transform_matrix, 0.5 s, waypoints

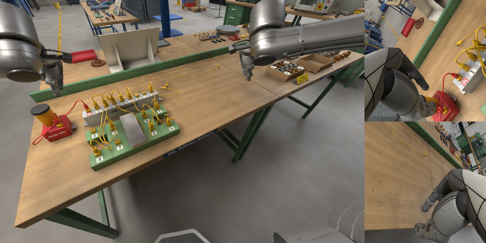R 624 -349 252, -5 -31 -95, 99 -17 0, 12, tips 15 30 134, 16 71 135, 7 47 80, -11 43 72. L 622 350 253, -6 30 -95, -98 -17 0, 12, tips 15 -30 134, 17 -71 135, 7 -46 80, -11 -43 71. Base. Head -9 46. Camera 135 -12 536, 69 -11 -72, -15 -99 0
right matrix: 0.160 0.986 -0.053 0.624 0.937 -0.169 -0.305 -0.349 -0.310 -0.001 -0.951 0.252; gripper: 0.012; thumb: 0.015 0.030 0.134; index: 0.016 0.071 0.135; middle: 0.007 0.047 0.080; ring: -0.011 0.043 0.072
left matrix: 0.164 -0.985 -0.057 0.622 -0.938 -0.173 0.301 0.350 -0.307 0.004 -0.952 0.253; gripper: 0.012; thumb: 0.015 -0.030 0.134; index: 0.017 -0.071 0.135; middle: 0.007 -0.046 0.080; ring: -0.011 -0.043 0.071
base: 0.000 0.000 0.000
head: -0.151 0.801

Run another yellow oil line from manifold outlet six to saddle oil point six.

right matrix: 0.160 0.986 -0.053 0.624 0.937 -0.169 -0.305 -0.347 -0.310 -0.001 -0.951 0.253
left matrix: 0.164 -0.985 -0.057 0.622 -0.938 -0.173 0.301 0.351 -0.306 0.004 -0.952 0.253; thumb: 0.016 -0.030 0.134; index: 0.016 -0.070 0.135; middle: 0.007 -0.047 0.080
base: 0.011 -0.022 0.013
